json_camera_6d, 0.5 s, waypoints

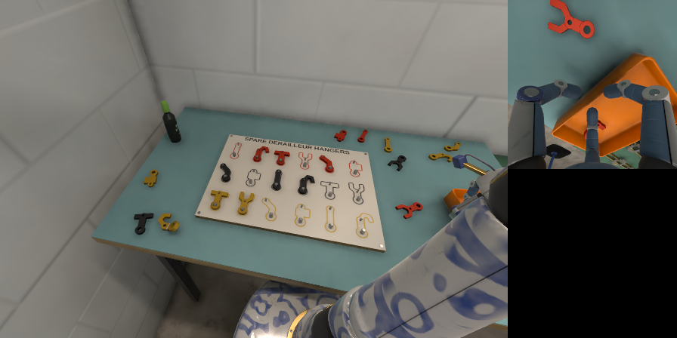R 501 112 533, 1 67 74, 99 -13 11, 36, tips 0 -26 133, 23 13 133, -23 13 133. Base. Camera 1509, 0 -67 -74
{"arm": {"position": [0.501, 0.112, 0.533], "rotation": [-0.164, -0.730, 0.664, 0.986, -0.125, 0.106], "gripper": 0.036, "thumb": [0.000, -0.026, 0.133], "index": [0.023, 0.013, 0.133], "middle": [-0.023, 0.013, 0.133]}, "base": [0.000, 0.000, 0.000]}

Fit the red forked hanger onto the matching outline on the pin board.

{"arm": {"position": [0.452, 0.082, 0.573], "rotation": [-0.893, -0.331, 0.303, 0.449, -0.662, 0.601], "gripper": 0.037, "thumb": [0.000, -0.026, 0.133], "index": [0.023, 0.014, 0.133], "middle": [-0.023, 0.013, 0.133]}, "base": [0.000, 0.000, 0.000]}
